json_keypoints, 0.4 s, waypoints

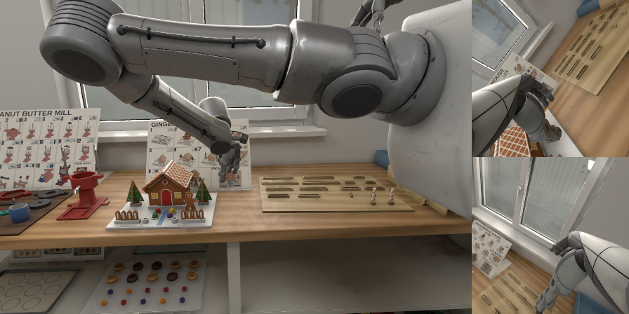R 539 -53 1395, 17 28 -94, 98 4 19, 104, tips 9 -10 133, 25 112 135, 7 113 135, -11 113 131. L 504 375 995, 14 10 -98, -87 49 -7, 55, tips 13 -14 134, 26 -88 135, 6 -84 135, -11 -43 71. Base. Camera -309 477 1281, 95 -15 -27, -16 -99 -2
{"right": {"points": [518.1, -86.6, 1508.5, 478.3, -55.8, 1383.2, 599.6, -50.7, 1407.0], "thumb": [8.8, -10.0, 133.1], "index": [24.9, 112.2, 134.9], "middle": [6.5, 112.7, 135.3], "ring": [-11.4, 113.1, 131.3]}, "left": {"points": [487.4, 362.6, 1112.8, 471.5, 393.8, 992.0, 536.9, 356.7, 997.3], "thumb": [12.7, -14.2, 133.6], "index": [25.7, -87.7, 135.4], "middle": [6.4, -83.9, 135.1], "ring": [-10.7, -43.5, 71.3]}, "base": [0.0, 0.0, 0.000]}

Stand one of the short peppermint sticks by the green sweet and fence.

{"right": {"points": [517.7, -86.8, 1508.5, 478.0, -55.9, 1383.3, 599.3, -50.8, 1407.2]}, "left": {"points": [481.8, 274.4, 1109.2, 478.8, 300.0, 989.0, 515.2, 261.4, 991.6], "thumb": [14.2, -25.9, 134.6], "index": [25.7, -76.7, 135.4], "middle": [6.4, -73.8, 135.2], "ring": [-10.7, -43.5, 71.4]}, "base": [0.1, 0.3, 0.000]}
